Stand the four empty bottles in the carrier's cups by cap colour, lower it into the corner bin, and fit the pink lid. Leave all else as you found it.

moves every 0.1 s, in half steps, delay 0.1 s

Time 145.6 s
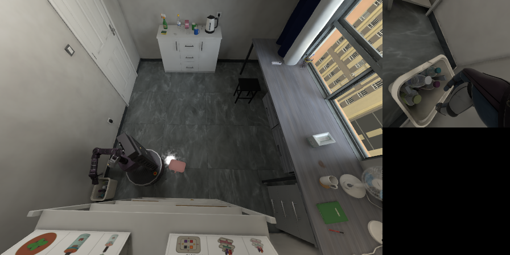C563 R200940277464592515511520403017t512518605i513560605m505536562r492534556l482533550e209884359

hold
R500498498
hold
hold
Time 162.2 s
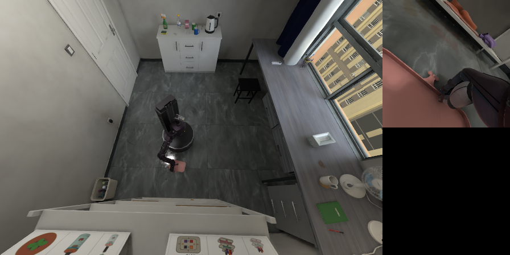C563 R424999326501600504476504403000t513534604i519543606m504545605r490545601l477540592e393933359

Re478524532
Re479526534
Re481528534
Re482530539
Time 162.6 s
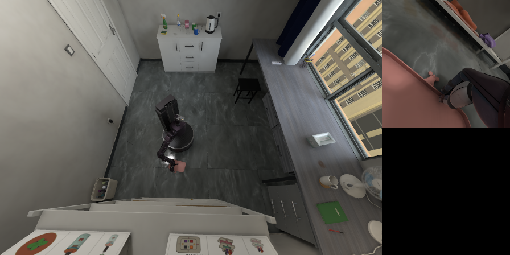C563 R424999326501600504476504403000t513534604i518544606m504545605r490545601l477540592e389937365

Re485534542
Re488536547
Re492538549
Re495542552
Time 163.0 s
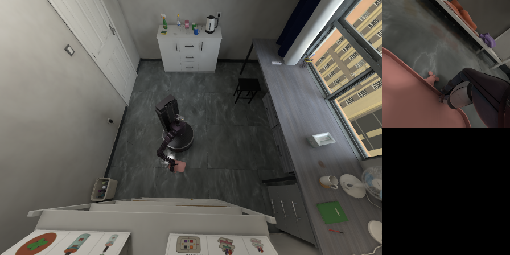C563 R424999326501600504476504403000t513534604i518544606m504545605r490545601l477540592e385943373

Re499544555
Re506546559
Re514548561
Re520548561
